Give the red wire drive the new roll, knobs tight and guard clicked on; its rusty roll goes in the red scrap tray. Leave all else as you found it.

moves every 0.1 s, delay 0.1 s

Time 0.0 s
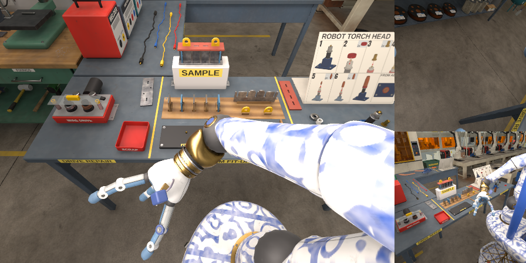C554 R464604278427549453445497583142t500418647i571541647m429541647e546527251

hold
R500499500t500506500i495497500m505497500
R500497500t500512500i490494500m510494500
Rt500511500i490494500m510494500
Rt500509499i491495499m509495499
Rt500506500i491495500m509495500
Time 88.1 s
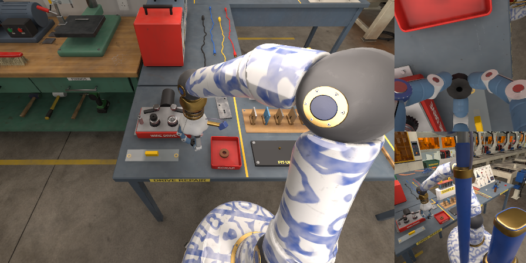C554 R496636346500600500438501421020t500482646i515509646m485510645e539533290

R476488533500454500500
R472496539500454500500
R469500542500455500500
R469502542500456501500
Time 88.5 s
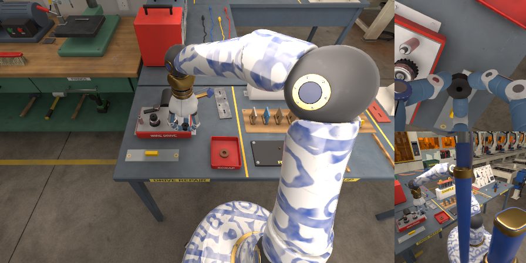C554 R487629358501600500500500400020t500481646i515509646m485509645e539539303

R473504536501460501500
R479506529501465501500
R486509517501473500500
R494512508501482500500
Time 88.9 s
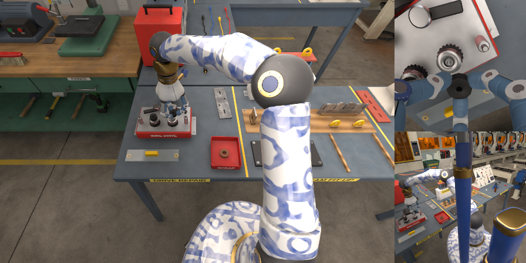C554 R476630373501600499556499417020t500481646i515509646m485509645e534553319

R498508502501491501500
hold
R500500500
Rt500521489m521485486
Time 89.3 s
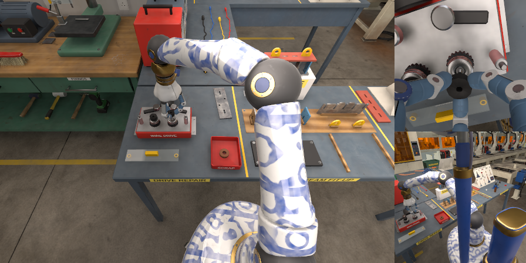C554 R474633376500600500569500428020t500481646i515509646m485509645e533556322

hold
R500501500
R500503500501500500500
R501504500
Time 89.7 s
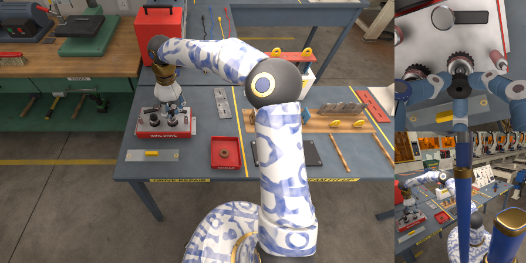C554 R474634376500600500569500428020t500481646i515509646m484509645e533556322

R501504499
R501504499i478484484
R500504500501500501500
R500504500
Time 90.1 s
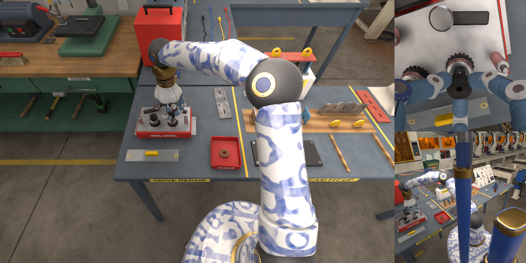C554 R474636376500600501569501428020t500481646i515509646m484509645e534556322

R500503500
R500504500
R500504500
R501503500
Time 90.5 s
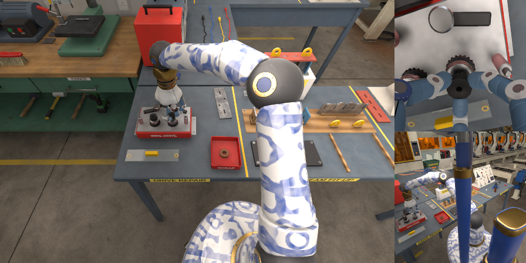C554 R474637376499600502569502428020t500481646i515509646m484509645e534556322

R500503500
R500503500
R500503500
R500500500t500521488m520484486
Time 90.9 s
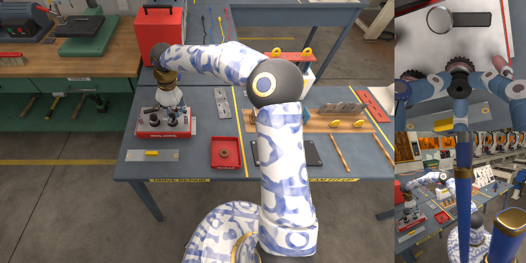C554 R474638376499600502569502428020t500481646i515509646m484509645e534556322

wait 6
R499501500500502500500
R499501500499516500500
R500501500499533500500
R500501500500545500500
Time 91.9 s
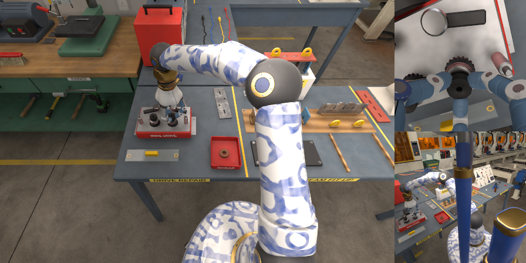C554 R474638376499600501551501414020t500482646i515509645m484509645e532556321

R500501500500551500500
R499501500500554500500m519483487
R500501500500555499500
R500501500500555499500
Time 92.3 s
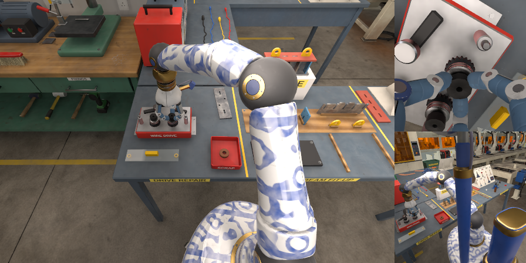C554 R474638376500600502486502401020t500481646i515509645m484509645e529554319

R500501501500555500500
R500501501500555500500
R501501501499554500500
R501501501499554500500
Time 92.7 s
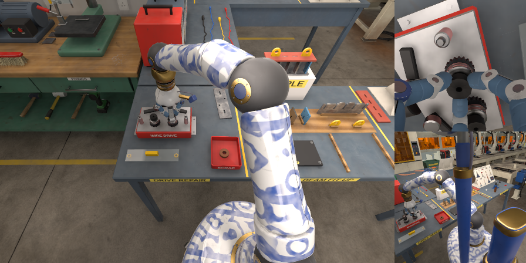C554 R474638376501600500414501449020t500481646i515509645m484509645e524552316

R501501501500555500500
R501501501500555500500
R501501500500554500500
R501501500500554500500
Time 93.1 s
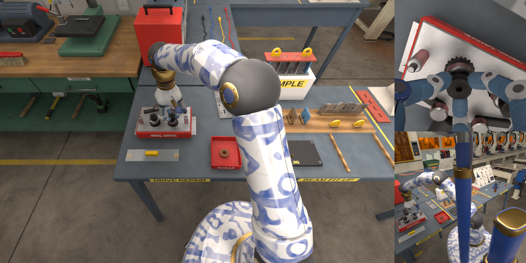C554 R474638376501600499401501515020t500482646i515509645m484509646e520551314

R502501500499555500500
R502501500499555500500
R502501500499555499500
R502501500500554499500
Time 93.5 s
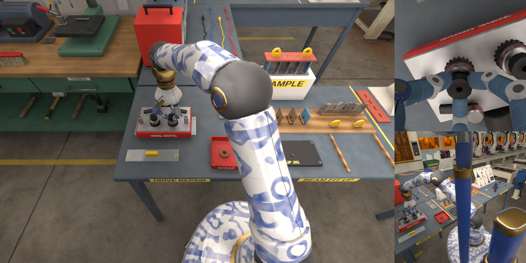C554 R474638376500600499442501581020t500482645i515509645m484509646e517551312

R502501499500554500500
R502500499500555500500
R502500499500555500500
R501500499500555500500
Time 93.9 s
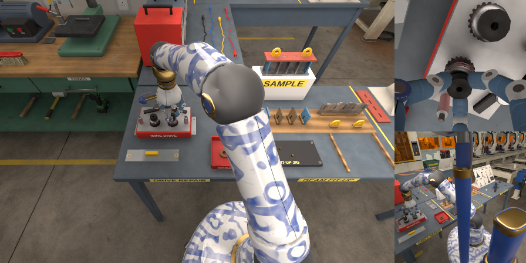C554 R474638376499600499517501599020t500482646i515509645m484509646e513551309

R501500499500555500500
R501500499500555500500
R501500499500554500500
R501500499500554500500
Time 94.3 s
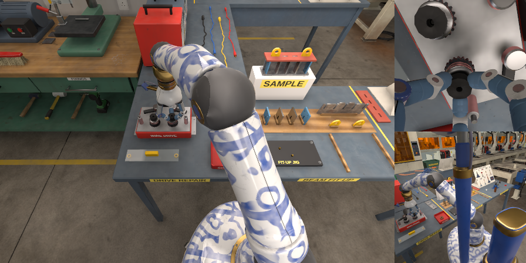C554 R474638376499600500587501548020t500481646i515509645m484509646e508550306

R500500499500555500500
R500500499500554500500
R500500499500554500500
R500500500500554500500t500522488i479484485
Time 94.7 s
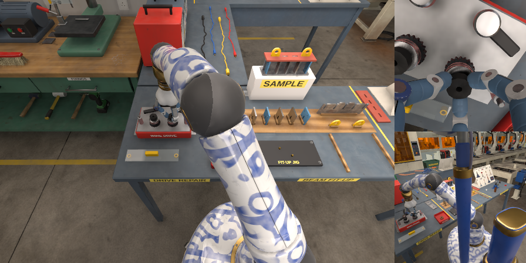C554 R474638376499600500598501481020t500481646i515509645m484509646e505551304

R500500500500554500500
R500500500500554500500
R500500500500551500500e484505492
R500498500501532500500
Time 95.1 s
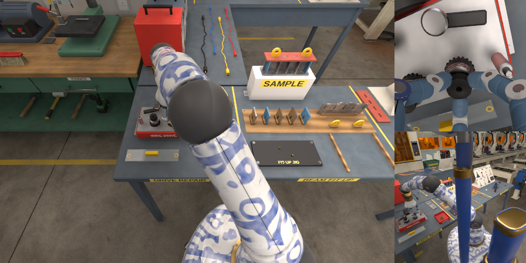C554 R474638375499600501548501412020t500481646i515509645m484509646e498552301

R500496500501512499500e492503495
R500496501e496502498
Re498501500
hold
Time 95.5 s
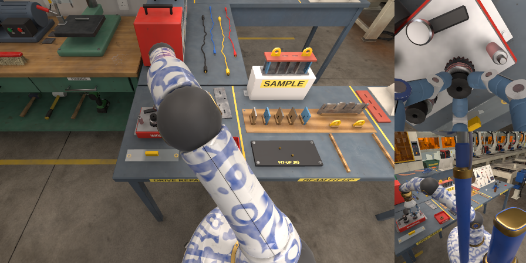C554 R474638375500600501538501408020t500481646i515509646m484509646e496553300

hold
R500500500500500500500
hold
R500499500
hold
R500500500
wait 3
R500498500500499500500t500516492i484489490m514489492
R500496501t500505498i495496498m504496498
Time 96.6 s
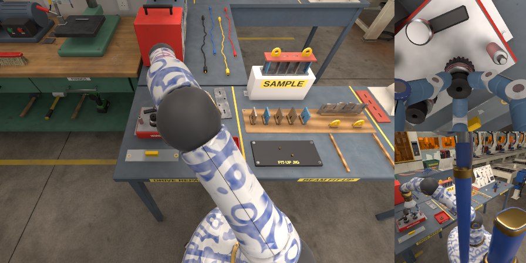C554 R474638375500600501538501408020t500481646i515509646m484509646e496553300

R500496501500498500500t500499500i501500500m499500500
Rt500499500i501500500m499500500
R500498500501497500500t500498499i501500499m499500499
R499501500500495500500t500498500i501500499m499500499
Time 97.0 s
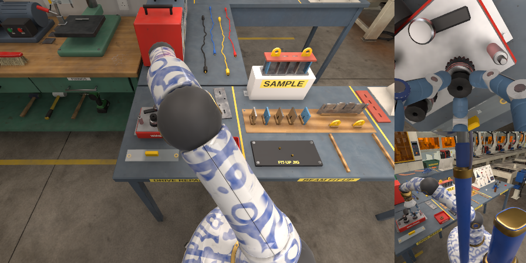C554 R474637376500600501541501409025t500480646i518510647m482511647e496553300

R499502500500490500500t500495500i505502499m496502499
R499502500500483500500i506503500
R500501499500472500500t500496501m496502501
R500500499500463500500i502502501
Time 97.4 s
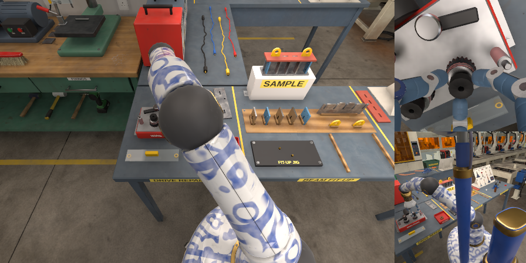C554 R474638376500600501554501416032t500475646i521512646m479512646e497553300

R501500500500454500500m499501501
R500500500500447500500m499501500
R500500500500445500500
R500499500500444500500
